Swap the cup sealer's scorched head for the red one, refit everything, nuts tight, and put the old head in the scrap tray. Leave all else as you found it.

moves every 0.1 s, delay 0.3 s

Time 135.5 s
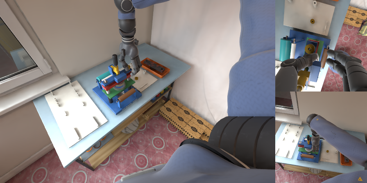C549 R487617398500600500581500441027t500477675i515527678m485527679e589498384

R496498506t500501500
R495497500t500503499
hold
Rt500503499
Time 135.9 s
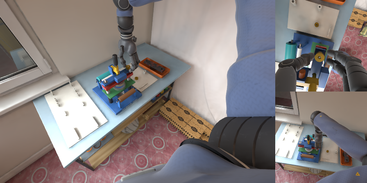C549 R486617406500600499581499441037t500468678i515527678m485527679e587498384

hold
hold
R507499509
R511498517
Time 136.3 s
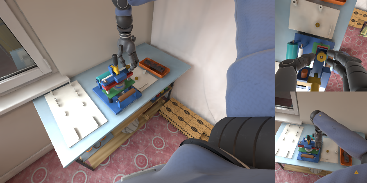C549 R485617406500600500581500441034t500470677i515527678m485527679e586497385

R502498515
R487499505
R477499487
R475499472m500493498e484497503
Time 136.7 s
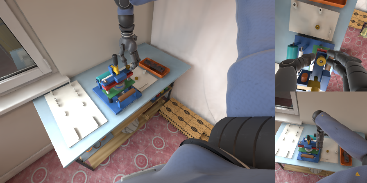C549 R487617410500600500581500441033t500471677i515527678m485527679e588498385

R486499471m500488497
R500498477
R513499487i500491498m500499500
R521499496i500496499
